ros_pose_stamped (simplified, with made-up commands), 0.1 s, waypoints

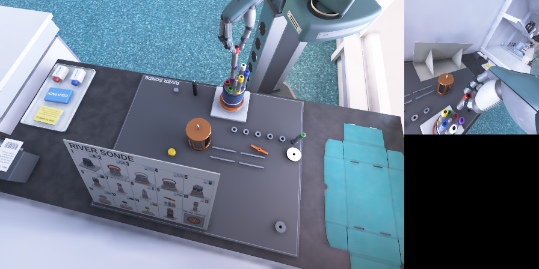R 237 -422 329, 28 0 -96, -2 -100 0, 9, tips 15 33 124, 25 57 126, 6 58 125. Base. Camera 621 -610 732, -35 7 -93, 25 97 -2
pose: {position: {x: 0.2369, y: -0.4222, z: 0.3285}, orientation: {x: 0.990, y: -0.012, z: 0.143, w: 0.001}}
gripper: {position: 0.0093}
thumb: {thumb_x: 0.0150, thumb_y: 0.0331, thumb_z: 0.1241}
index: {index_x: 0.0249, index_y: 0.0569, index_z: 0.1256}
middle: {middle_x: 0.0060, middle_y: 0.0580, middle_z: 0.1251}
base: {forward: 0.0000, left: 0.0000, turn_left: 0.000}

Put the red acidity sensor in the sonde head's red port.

pose: {position: {x: 0.2276, y: -0.4263, z: 0.3211}, orientation: {x: 0.990, y: -0.020, z: 0.140, w: 0.005}}
gripper: {position: 0.0000}
thumb: {thumb_x: 0.0173, thumb_y: 0.0491, thumb_z: 0.1189}
index: {index_x: 0.0220, index_y: 0.0455, index_z: 0.1216}
middle: {middle_x: 0.0059, middle_y: 0.0515, middle_z: 0.1222}
base: {forward: 0.0001, left: 0.0000, turn_left: 0.001}
